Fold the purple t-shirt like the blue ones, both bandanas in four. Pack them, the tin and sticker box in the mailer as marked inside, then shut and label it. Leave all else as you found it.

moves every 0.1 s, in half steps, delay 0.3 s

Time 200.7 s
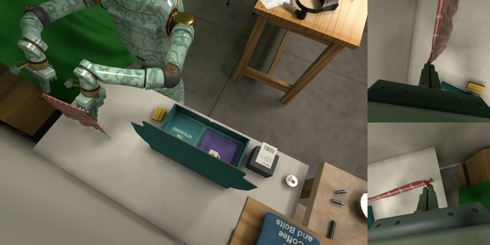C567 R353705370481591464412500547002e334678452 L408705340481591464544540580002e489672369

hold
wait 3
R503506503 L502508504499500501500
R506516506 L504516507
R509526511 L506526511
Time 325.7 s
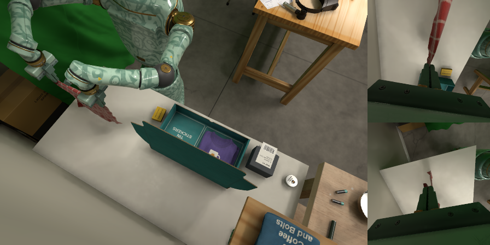C567 R360704385500600500547500588002e339656454 L415704355500600500547500588002e482672371

hold
hold
hold
hold
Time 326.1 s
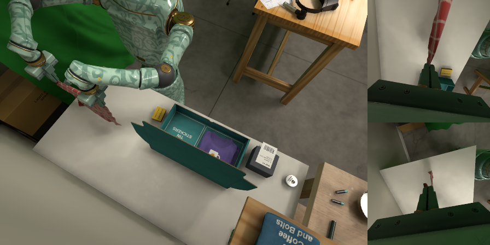C567 R360704385500600500547500588002e339656454 L415704355500600500547500588002e482672371

hold
hold
hold
hold
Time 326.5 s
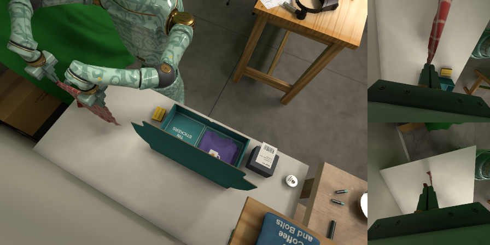C567 R360704385500600500547500588002e339656454 L415704355500600500547500588002e482672371

hold
hold
hold
hold
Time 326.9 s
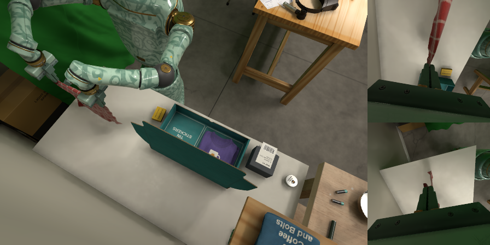C567 R360704385500600500547500588002e339656454 L415704355500600500547500588002e482672371

hold
hold
hold
hold
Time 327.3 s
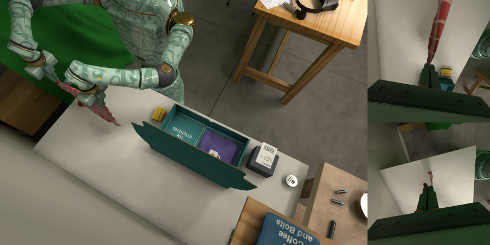C567 R360704385500600500547500588002e339656454 L415704355500600500547500588002e482672371

hold
hold
hold
hold
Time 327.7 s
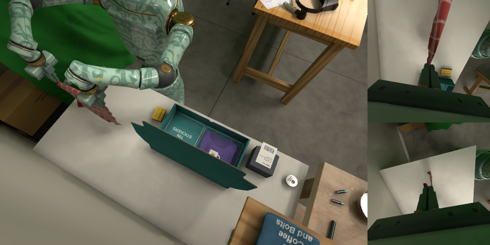C567 R360704385500600500547500588002e339656454 L415704355500600500547500588002e482672371

hold
hold
hold
hold
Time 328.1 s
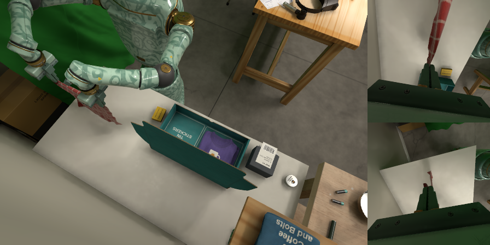C567 R360704385500600500547500588002e339656454 L415704355500600500547500588002e482672371

hold
R499508499 L497508497
R497518494 L496518493
R496530490 L497528492
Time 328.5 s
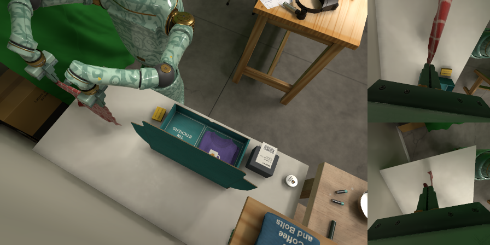C567 R360704385500600500547500588002e339656454 L415704355500600500547500588002e482672371

R494536492 L498534493
R499536499 L501536499
R504532507 L504532507
R512528520 L510528518
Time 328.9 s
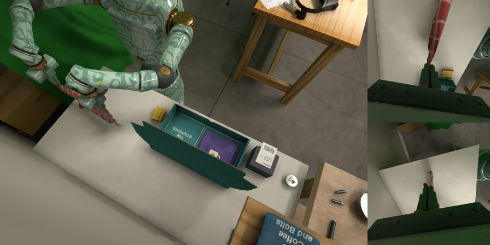C567 R359709383500600500547499588002e339658453 L414709353501600500547500588002e481675370

R516524529 L515526531
R521522539 L519524538
R522522543 L522522543
R525522546 L525520546
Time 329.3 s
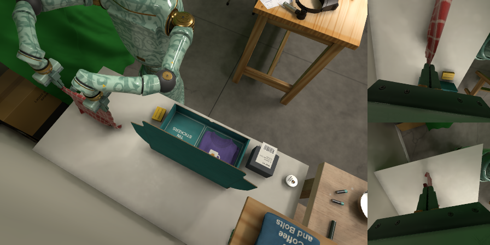C567 R360716385500600500547500588002e337662454 L416716355500600500547500588002e484680370

R525522546 L525520546e531518496
R524522545 L524522545
R522522541e490498516 L522524543
R522522538 L521524539
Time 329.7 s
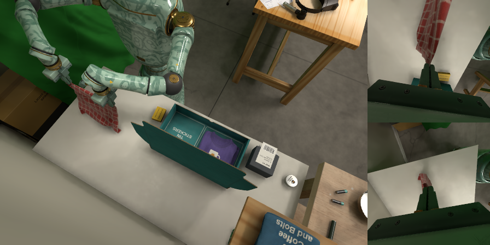C567 R365721395500600500548500588002e332664459 L421721365500600499547501588002e491683368

R521524536 L521524536
R521524536 L519524535
R519524538 L519524538
R519524538 L521524536
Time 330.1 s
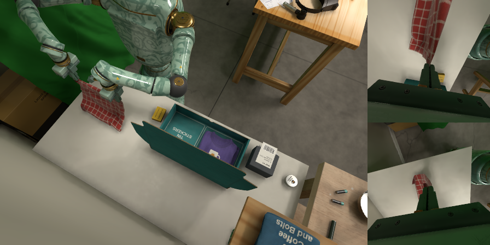C567 R370727404500600500548500588002e329665464 L426727375500600500547500588002e497688368

R521524536 L519524535
R519524535 L518524536
R521522536 L519522538e511522503
R522522538 L521522536
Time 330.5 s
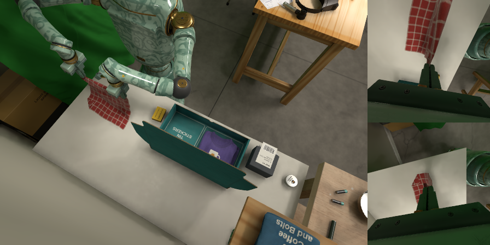C567 R374732411500600500547500588002e327666466 L430732381500600500547500588002e500690368

R521522536 L521522536
R519522538 L519520538
R519520538 L521520539
R521518536 L519520538
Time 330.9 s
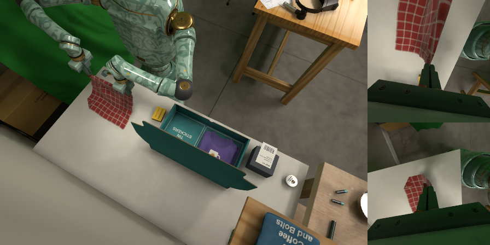C567 R379738420500600500548500588002e326669468 L435738390500600500547500588002e503695368

R519518535 L518518534
R515514528 L515514525
R509510517 L510510518
R503510506 L504510507
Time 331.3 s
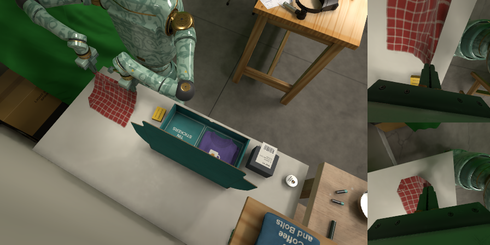C567 R383743428500600500548500588002e325671468 L439743398500600500547500588002e504697369

R500512497 L499512499
R496518490 L494518492
R493522487 L493524485
R491524483 L491524480
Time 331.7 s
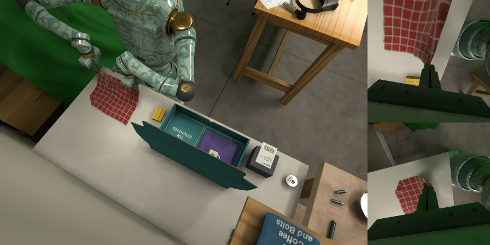C567 R384745430500600500548500588002e325672468 L440745400500600500547500588002e505699369

R488522480 L490522479e500528508
R485518478 L488518478
R485516475 L485516475
R485514472 L484514474
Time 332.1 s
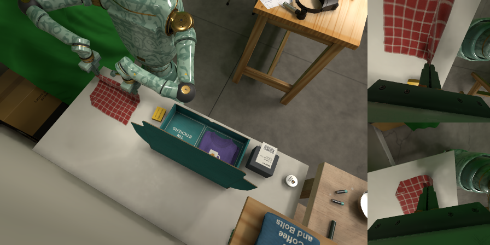C567 R383750427500600500548500588002e325675467 L438750397500600500547499588002e505703370

R485514472 L485514472
R487516473 L487514473
R485516475 L488516475
R485516475 L487518473
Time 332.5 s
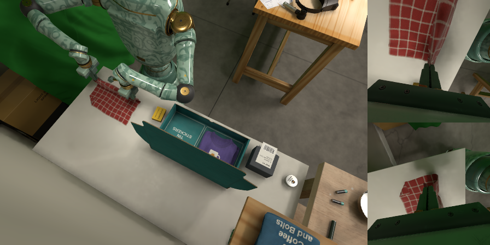C567 R379754420500600501548499588002e326679465 L434754390500600500547499588002e504707372

R487518476 L485518475
R488518478 L488518478
R488516478 L490516479
R491512483 L491512483
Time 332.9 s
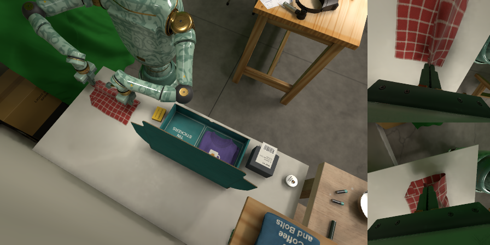C567 R376758415500600500548499588002e326681464 L431758385500600501547499588002e503710372

R493510490 L496510490
L498504496
R500500500
hold
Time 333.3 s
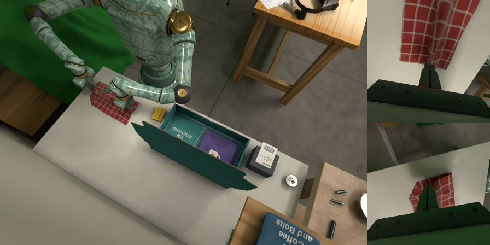C567 R373762410500600500548500588002e328685462 L429761381500600500547500588002e501712374

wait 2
R503490503 L502490504
R504480507 L504480507
R507466513 L507468513
R509456517 L508458518
